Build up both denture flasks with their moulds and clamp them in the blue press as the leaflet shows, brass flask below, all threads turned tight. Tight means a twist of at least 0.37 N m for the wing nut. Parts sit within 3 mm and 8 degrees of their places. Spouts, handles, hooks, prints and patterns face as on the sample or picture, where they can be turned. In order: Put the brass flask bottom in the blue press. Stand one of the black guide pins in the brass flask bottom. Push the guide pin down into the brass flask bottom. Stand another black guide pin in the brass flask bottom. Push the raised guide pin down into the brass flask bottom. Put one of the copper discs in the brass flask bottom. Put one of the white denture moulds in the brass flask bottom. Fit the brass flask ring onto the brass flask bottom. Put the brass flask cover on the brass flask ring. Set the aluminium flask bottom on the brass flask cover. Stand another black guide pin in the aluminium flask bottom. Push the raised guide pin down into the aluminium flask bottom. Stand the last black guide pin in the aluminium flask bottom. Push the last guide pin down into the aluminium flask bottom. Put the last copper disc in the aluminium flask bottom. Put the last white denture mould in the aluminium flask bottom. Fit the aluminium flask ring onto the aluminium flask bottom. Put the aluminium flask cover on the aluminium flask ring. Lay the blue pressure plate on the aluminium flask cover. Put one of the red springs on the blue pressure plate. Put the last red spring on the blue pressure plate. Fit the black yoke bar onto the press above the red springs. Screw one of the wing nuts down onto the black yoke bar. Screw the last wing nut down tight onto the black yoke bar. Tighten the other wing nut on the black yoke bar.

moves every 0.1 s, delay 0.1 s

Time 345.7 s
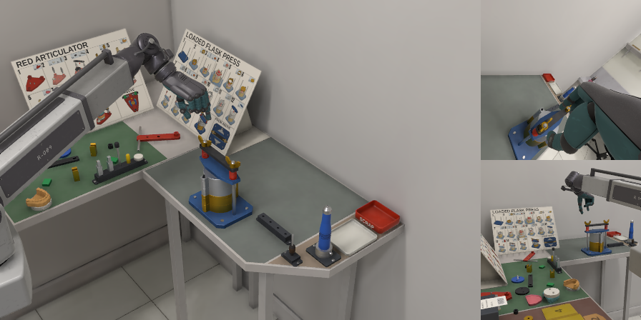C535 R468729630515599494591484463027t515516622i515579623m506536587r492531578l482532570e420688620

R498493497500492497500
hold
R501499499500499500500
hold
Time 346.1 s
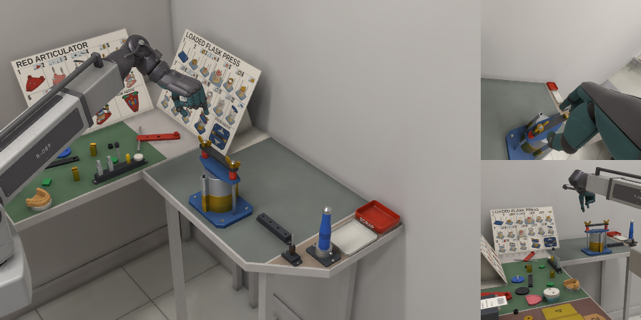C535 R467726629520598496595479475027t515516622i515579623m506536587r492531578l482532570e416687615

hold
hold
hold
hold
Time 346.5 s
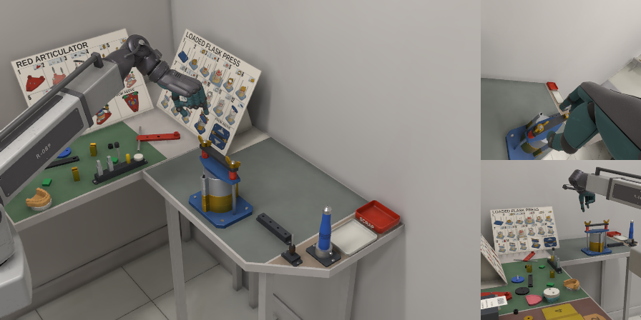C535 R467726629520598496595479475027t515516622i515579623m506536587r492531578l482532570e416687615

hold
hold
hold
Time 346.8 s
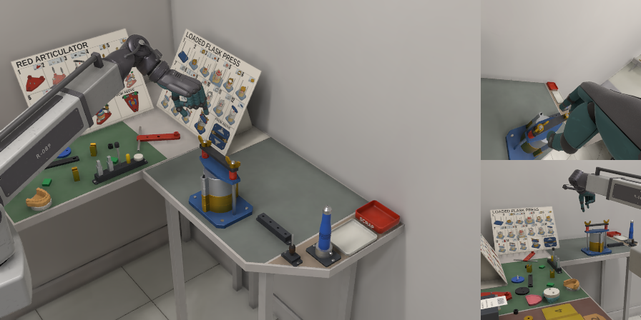C535 R467726629520598496595479475027t515516622i515579623m506536587r492531578l482532570e416687615

hold
hold
hold
hold
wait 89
done
